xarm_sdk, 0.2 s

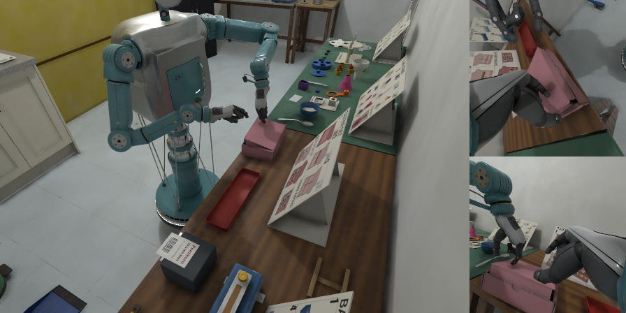R 426 5 155, 32 69 -65, 79 19 59, 28, tips 15 17 125, 15 77 125, 6 43 74. L 452 160 97, 14 33 -94, -43 87 24, 29, tips 15 -16 124, 15 -77 125, 7 -44 74. Base. Camera 1002 -772 772, -47 60 -65, 80 60 -2
right.set_servo_cartesian([425.5, 5.3, 155.3, 138.1, -28.7, 126.8])
right.set_gripper_position(251)
right.move_thumb(15.2, 16.6, 124.5)
right.move_index(15.3, 76.6, 125.3)
right.move_middle(6.3, 43.3, 74.0)
left.set_servo_cartesian([451.9, 159.7, 97.1, 165.7, 15.2, -157.4])
left.set_gripper_position(254)
left.move_thumb(14.8, -16.5, 124.5)
left.move_index(14.9, -76.6, 125.1)
left.move_middle(6.5, -43.8, 74.4)
base.move(0.0, 0.0, 0.0)

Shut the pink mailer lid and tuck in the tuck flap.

right.set_servo_cartesian([425.5, 5.6, 155.2, 138.0, -28.7, 126.9])
right.set_gripper_position(250)
right.move_thumb(14.5, 16.7, 124.5)
right.move_index(15.3, 76.7, 125.3)
left.set_servo_cartesian([450.4, 159.5, 89.8, 165.7, 15.0, -157.5])
left.set_gripper_position(252)
left.move_thumb(14.5, -17.1, 124.7)
left.move_index(15.9, -75.7, 125.0)
left.move_middle(6.5, -43.7, 74.4)
base.move(0.1, 0.0, 0.0)
